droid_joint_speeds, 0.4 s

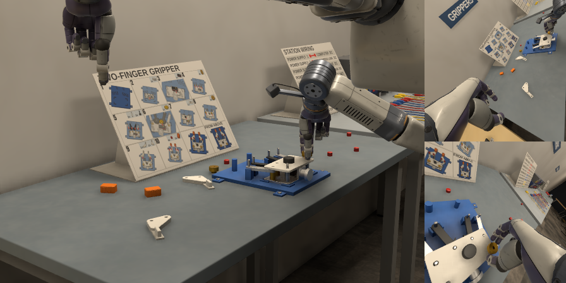R joints -3 2 -38 124 -42 -115 72, 368 -124 869, 0 0 -100, 59 -81 0, 30, tips 15 24 125, 24 70 125, 6 69 125, -10 40 65, -22 40 57. L joints 82 115 -74 112 120 -68 -41, 338 502 1129, 0 -1 -100, -82 58 0, 17, tips 15 -25 124, 15 -70 126, 7 -44 74, -10 -40 66, -22 -39 59. Torso joints 758. Base. Camera -401 1024 1233, 67 -70 -24, -72 -69 -2

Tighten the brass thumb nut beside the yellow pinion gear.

[-0.06, 0.48, -0.03, 0.33, 0.64, 0.52, -0.64, 0.68, 0.000, 0.000, 0.000, 0.000, 0.000, 0.000, 0.000, 0.000, 0.000, 0.000, 0.000, 0.003, 0.001, -0.001, 0.003, 0.00, 0.00, 0.00, 0.00, 0.00, 0.00, 0.00, 0.82, 0.000, 0.000, 0.000, 0.000, 0.000, 0.000, 0.000, 0.000, 0.000, 0.000, 0.000, 0.000, 0.000, 0.000, 0.000, 0.000, 0.000, 0.000, 0.000]
